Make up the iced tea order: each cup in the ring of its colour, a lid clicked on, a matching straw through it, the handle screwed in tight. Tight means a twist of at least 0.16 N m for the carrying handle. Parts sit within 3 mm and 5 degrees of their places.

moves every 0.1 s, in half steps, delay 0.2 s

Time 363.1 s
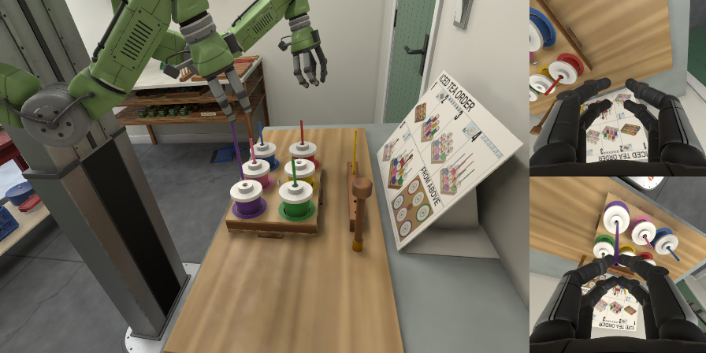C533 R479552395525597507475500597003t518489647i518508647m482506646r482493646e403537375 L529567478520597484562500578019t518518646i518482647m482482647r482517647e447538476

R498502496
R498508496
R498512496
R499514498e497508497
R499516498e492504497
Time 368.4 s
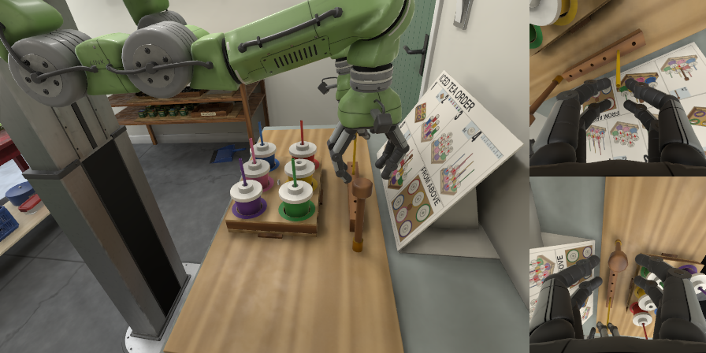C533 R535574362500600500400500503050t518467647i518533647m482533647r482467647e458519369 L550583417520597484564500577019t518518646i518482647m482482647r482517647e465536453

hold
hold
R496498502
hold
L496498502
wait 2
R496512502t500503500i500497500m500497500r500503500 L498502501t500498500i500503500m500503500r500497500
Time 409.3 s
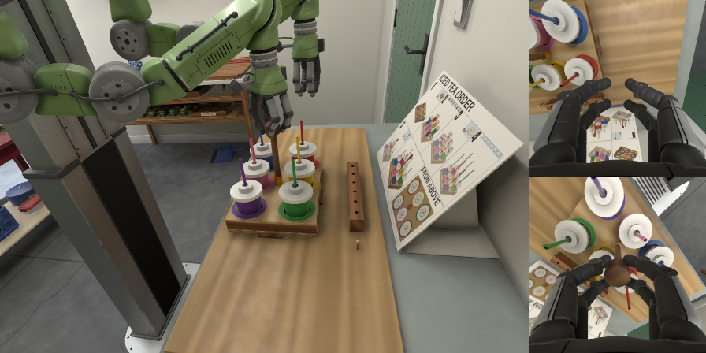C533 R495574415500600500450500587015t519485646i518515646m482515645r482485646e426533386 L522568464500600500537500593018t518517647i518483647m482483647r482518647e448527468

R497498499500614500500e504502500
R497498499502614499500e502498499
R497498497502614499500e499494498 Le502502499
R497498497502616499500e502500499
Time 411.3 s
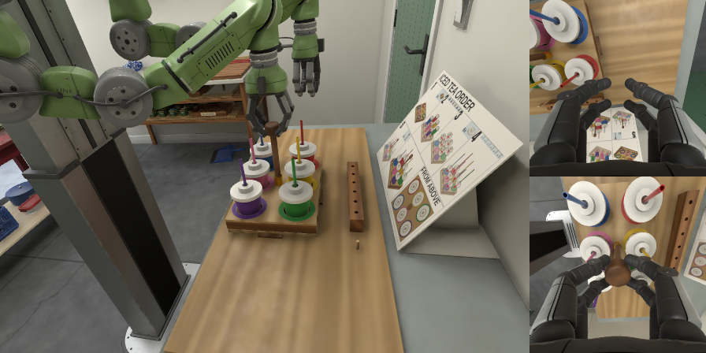C533 R495574415500600500597500477019t519483646i518518647m482517646r482483646e427536387 L522568463500600500537500593018t518517647i518483647m482483647r482518647e448528468

Ri500508500m500507500
Ri500505500m500504500
hold
R497498499500482500500
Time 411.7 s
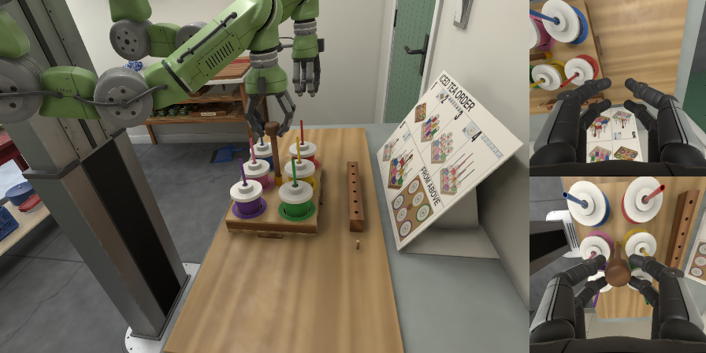C533 R495574415500600500597500477033t519476646i518525646m482524646r482476646e427536387 L522568463500600500537500593018t518517647i518483647m482483647r482518647e448528468

R497498499500450500500
R497500499500420500500
R497500499500398500500
R497498499500386500500
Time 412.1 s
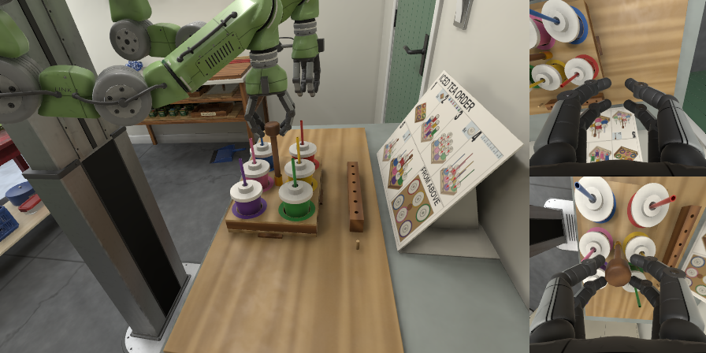C533 R495574415500600500600500501034t519475646i518525646m482524646r482475646e427535386 L522568463500600500537500593018t518517647i518483647m482483647r482518647e448528468

R497498499500384500500
R497498499500384500500
R499500498500382500500
R499500498499382498500
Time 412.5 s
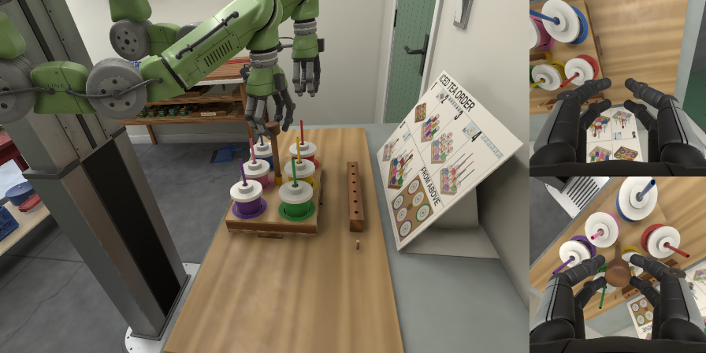C533 R495574415500600500568500574034t519475646i518525646m482524646r482475646e426532386 L522568463500600500537500593018t518517647i518483647m482483647r482518647e448528468

R497498499499384498500
R496498500500384500500
R497500499500382500500e502494499
R499498498500382500500e503504501
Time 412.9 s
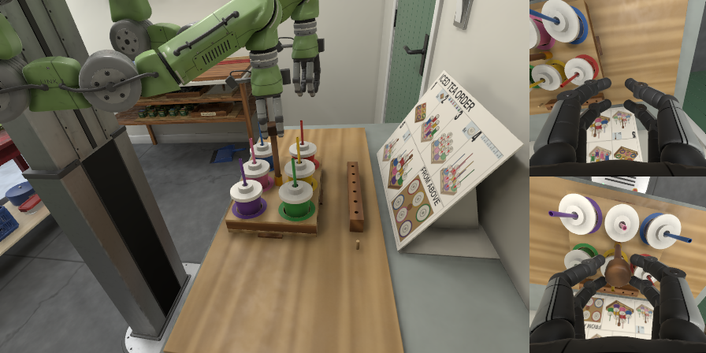C533 R495574415500600500489500599034t519475646i518525646m482524646r482475646e425528386 L522568463500600500537500593018t518517647i518483647m482483647r482518647e448528468

R499498498500384500500e503504501
R497498499500384500500e502498499
R496500500500384500500e500500500
R496498500499382498500e500502500
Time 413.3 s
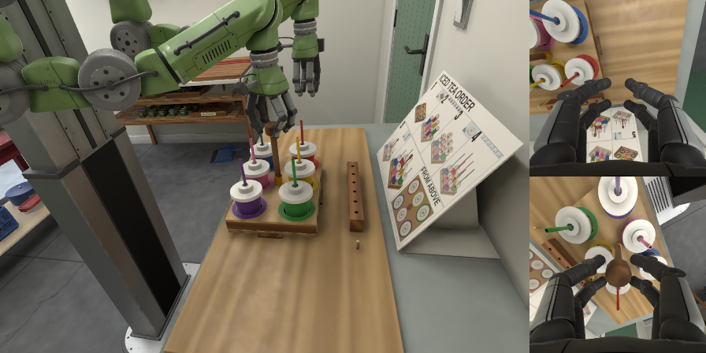C533 R495574415500600500418500557034t519475646i518525646m482524646r482475646e425527386 L522568463500600500537500593018t518517647i518483647m482483647r482518647e448528468

R497498499499382498500e500500500
R497498499500382500500e503500501
R497500499500384500500e503502501
R499500498500394500500
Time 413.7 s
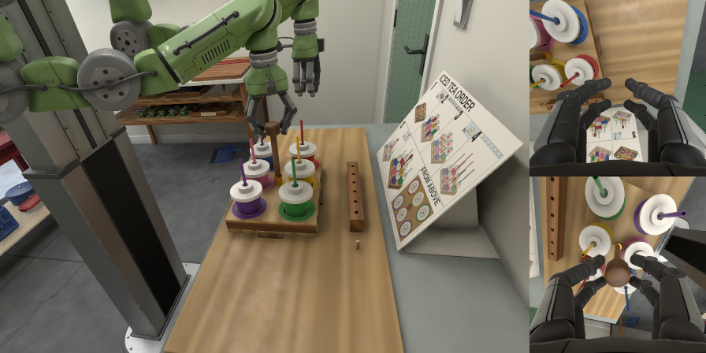C533 R495574415500600500403500475034t519475646i518525646m482524646r482475646e425527386 L522568463500600500537500593018t518517647i518483647m482483647r482518647e448528468

R499498498500412500500
R497498499500440500500
R497498499499472498500
hold
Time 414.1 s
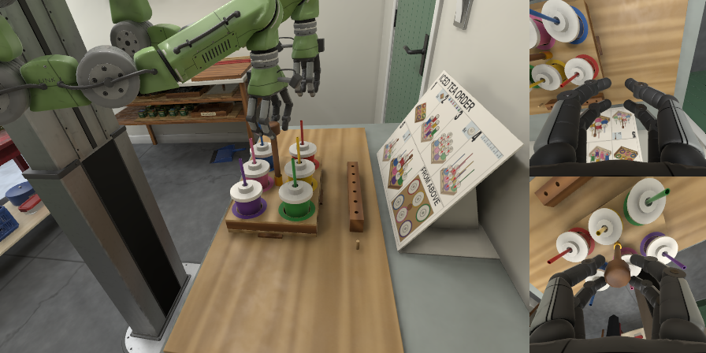C533 R495574415500600500443500418034t519475646i518525646m482524646r482475646e425526386 L522568463500600500537500593018t518517647i518483647m482483647r482518647e448528468

hold
hold
Rt500504500i500495500m500496500r500504500
hold
Rt500504500i500495500r500504500
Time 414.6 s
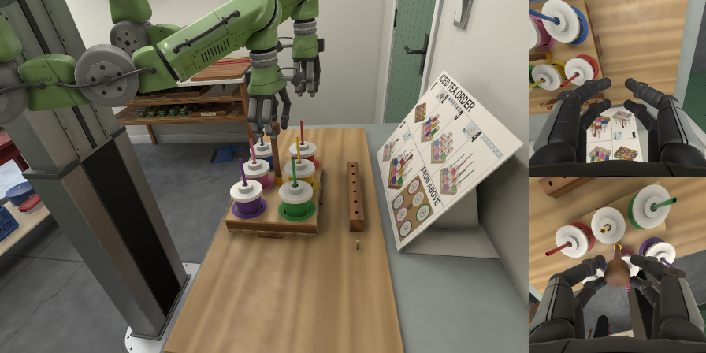C533 R495574415500600500449500414034t519475646i518525646m482524646r482475646e425525386 L522568463500600500537500593018t518517647i518483647m482483647r482518647e448528468

Rt500504500i500495500m500496500r500504500
Rt500504500i500495500r500504500
Rt500504500i500495500m500496500r500504500
Rt500504500i500495500m500496500r500505500
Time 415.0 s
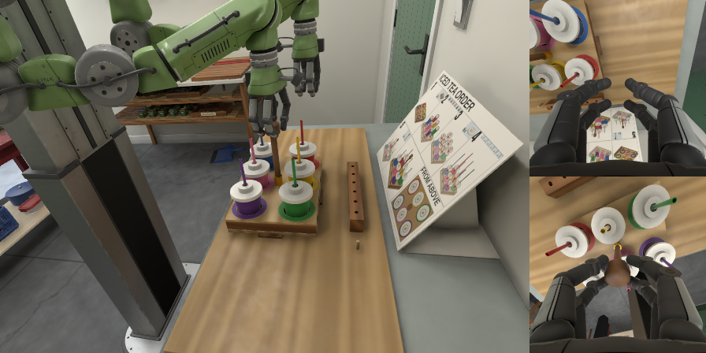C533 R495574415500600500449500414022t519481646i518519647m482520646r482480646e425525386 L522568463500600500537500593018t518517647i518483647m482483647r482518647e448528468

Rt500499500i500499500r500499500
Rt500502499i500495498m500496499r500505498
Rt500507498i500489496m500491497r500511496
Rt500511496i500485494m500487495r500516494
Rm500487495
R497498499502516499500t499508497
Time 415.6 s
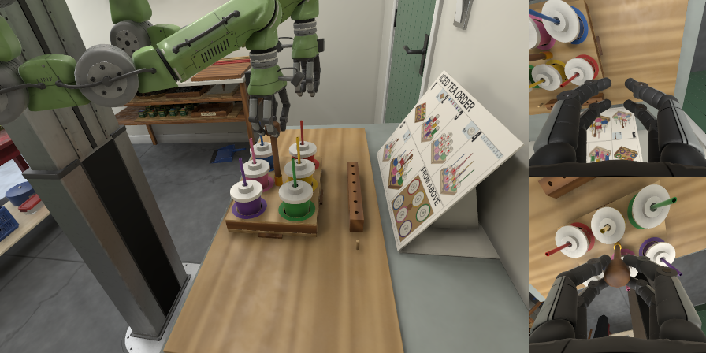C533 R495574415500600500449500414016t519484646i518515646m482517646r482482646e425525386 L522568463500600500537500593018t518517647i518483647m482483647r482518647e448528468

R497498499502548499500
R497498499500580500500t499507497
R497498499500602500500
R497498499500612500500
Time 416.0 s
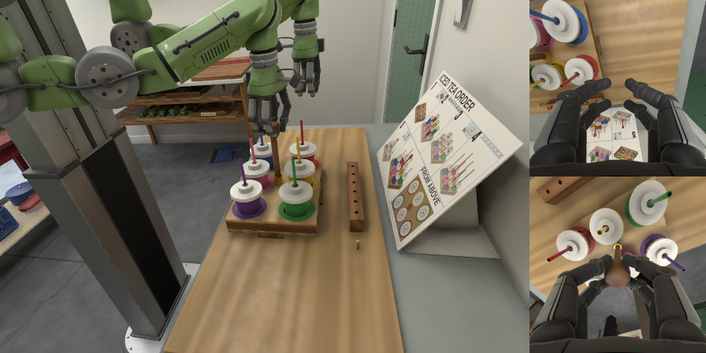C533 R495574415501600500436501423012t519486646i518514646m482516646r482483646e425526385 L522568463500600500537500593018t518517647i518483647m482483647r482518647e448528468

R497498499500616500500
R497498499500616500500
R497498499502614499500
R497498499502614499500e505510502
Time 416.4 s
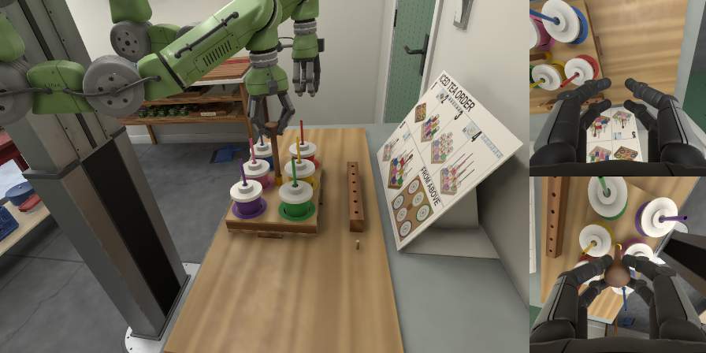C533 R495574415500600500400500491012t519486646i518514646m482516646r482483646e426531386 L522568463500600500537500593018t518517647i518483647m482483647r482518647e448528468

R499498498500616500500e504500500
R499498498500616500500e504496500
R499498498500616500500
R499498498500616500500e502502499
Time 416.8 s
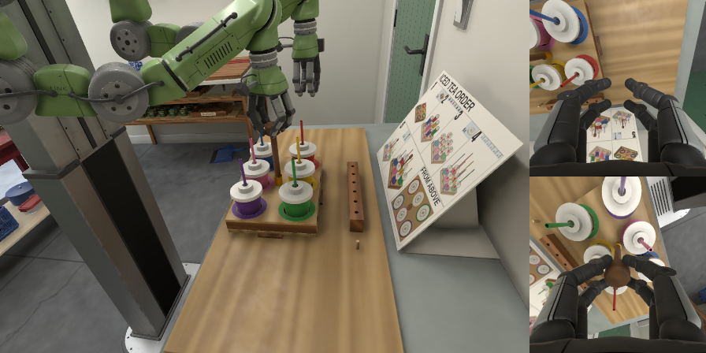C533 R495574415500600500426500568012t519486645i518514646m482516646r482484646e426533386 L522568463500600500537500593018t518517647i518483647m482483647r482518647e448528468

R499498498502616499500e500498500
R499498498502616499500e499498498
R498498496500616500500e502502499
R498498496500606500500e502500499
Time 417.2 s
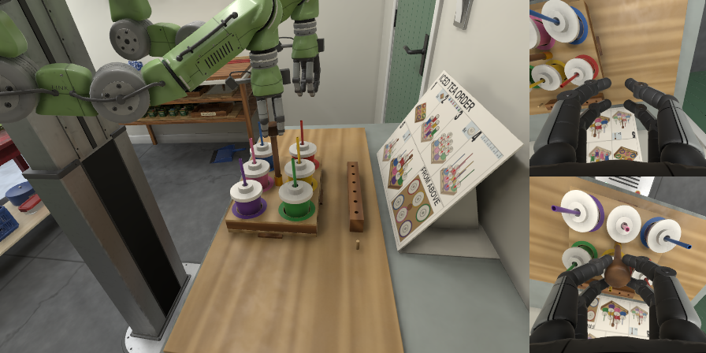C533 R495574415500600500502500600012t519486645i518514646m482516646r482484646e426534386 L522568464500600500537500593018t518517647i518483647m482483647r482518647e448528468

R498498496500588500500
R497498497500560500500
R497498497500530500500e500498500 Le502502499
Ri500489495r500510496
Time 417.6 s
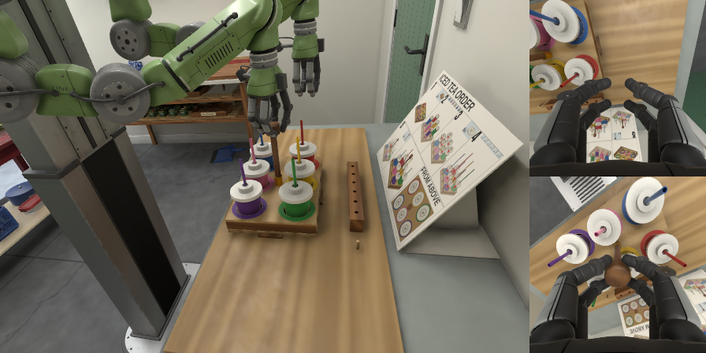C533 R495574415500600500570500572012t519486646i518513646m482516646r482485646e427534386 L522568464500600500537500593018t518517647i518483647m482483647r482518647e448528468

hold
hold
Rt500503499i500495498m500493498r500506498
Rt500500501i500500501m500499500r500501500
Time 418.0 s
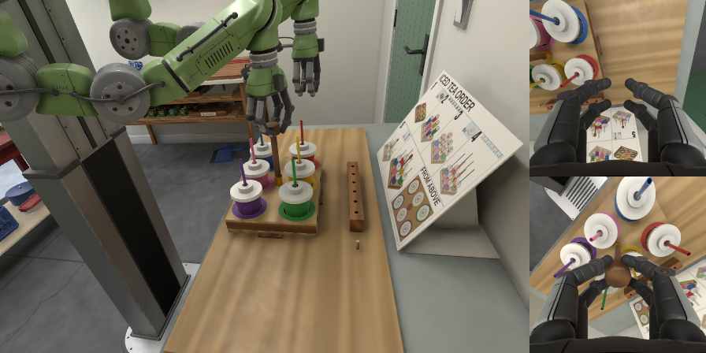C533 R494574416500600500578500563010t519486645i518512645m482517646r482484646e427534386 L522568464500600500537500593018t518517647i518483647m482483647r482518647e448528468

R498498496502500499500t500499500i500501500m500501500r500499500
Rt500498500i500502500m500501500r500499500
R500500496500500500500t500498499i500502499m500502499r500499499
Rt500497500i500503500m500502500r500498500
Rt500492500i500511500m500508500r500492500
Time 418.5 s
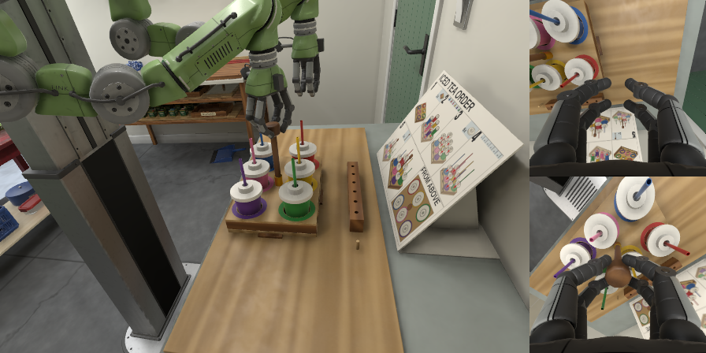C533 R494574416500600500578500563014t519484646i518514646m482519647r482482646e426534386 L522568463500600500537500593018t518517647i518483647m482483647r482518647e448528468

Rt500492501i500513500r500491500
R497496497i500511500m500504500r500494500
R496488500i500504500
R496474500t500499500i500499500
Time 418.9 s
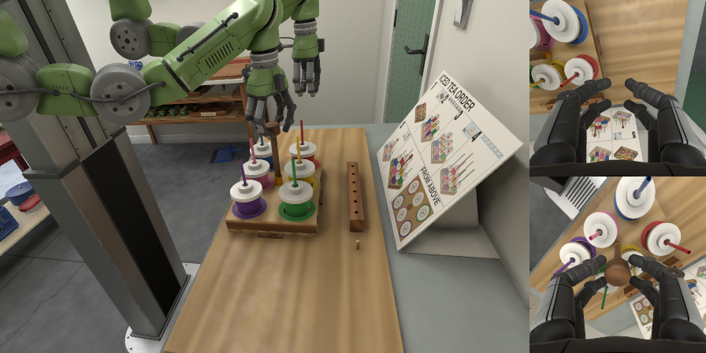C533 R495574415500600500578500562033t519476646i518525646m482526646r482475646e427534386 L522568463500600500537500593018t518517647i518483647m482483647r482518647e448528468

R497462497500502500500t500499500
R499454483
R505452463500500500500
R512460429
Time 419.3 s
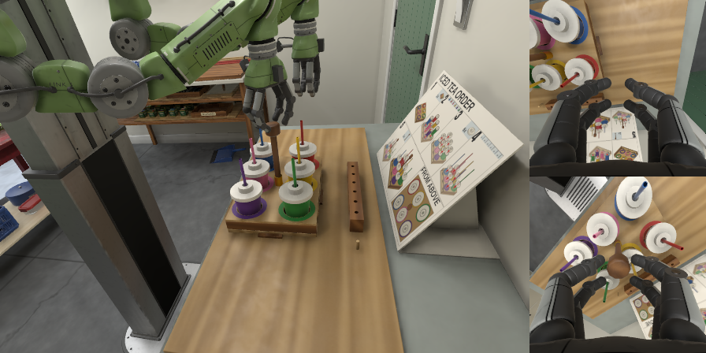C533 R495568415500600500579500562036t519475646i518526646m482526646r482474646e427531386 L522568463500600500537500593018t518517647i518483647m482483647r482518647e448528468

R516472399
R518484380
R520492375
R520496375
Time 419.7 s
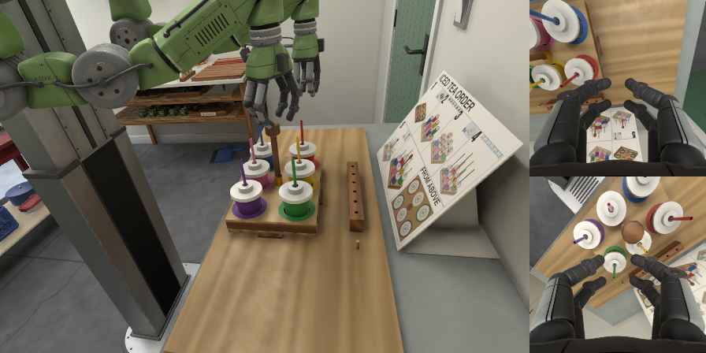C533 R498561398500600501578499562036t519474646i518526646m482526646r482474646e427525382 L522568463500600500537500593018t518517647i518483647m482483647r482518647e448528468

R520498379
R517500396
R512500415
R506500445
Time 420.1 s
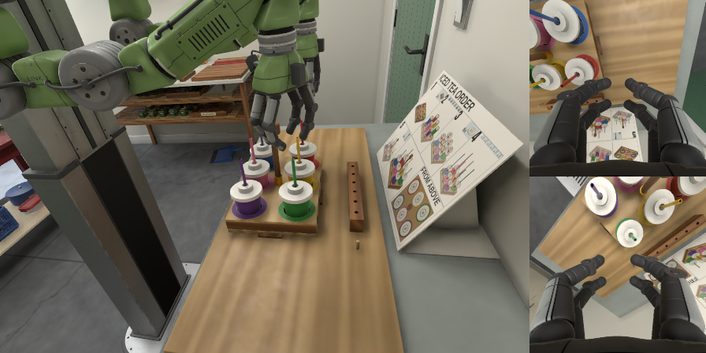C533 R502560373500600501578499562036t519474646i518526646m482526646r482474646e429523374 L522568463500600500537500593018t518517647i518483647m482483647r482518647e448528468

R504498470
R501498487
hold
hold
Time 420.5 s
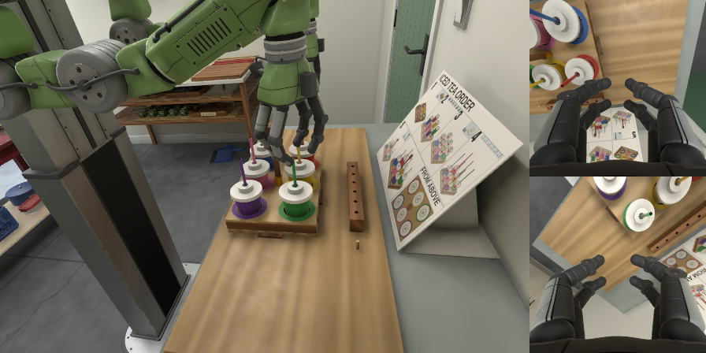C533 R504560362500600501578500562036t519474646i518526646m482526646r482474646e431522370 L522568463500600500537500593018t518517647i518483647m482483647r482518647e448528468

hold
hold
hold
hold
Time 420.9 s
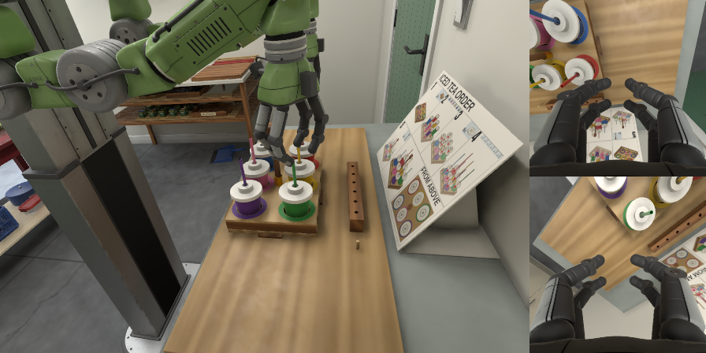C533 R504560362500600500578500562036t519474646i518526646m482526646r482474646e431522370 L522568463500600500537500593018t518517647i518483647m482483647r482518647e448528468

hold
hold
hold
hold
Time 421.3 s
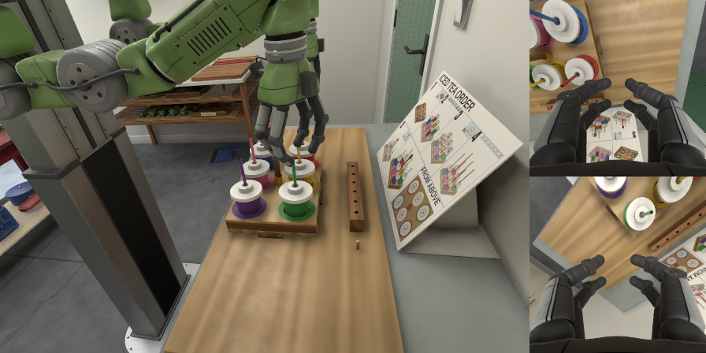C533 R504560362500600500578500562036t519474646i518526646m482526646r482474646e431522370 L522568463500600500537500593018t518517647i518483647m482483647r482518647e448528468

hold
hold
hold
hold
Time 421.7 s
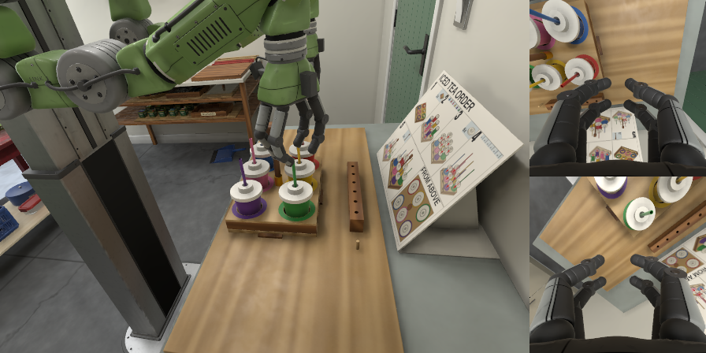C533 R504560362500600500578500562036t519474646i518526646m482526646r482474646e431522370 L522568463500600500537500593018t518517647i518483647m482483647r482518647e448528468

done
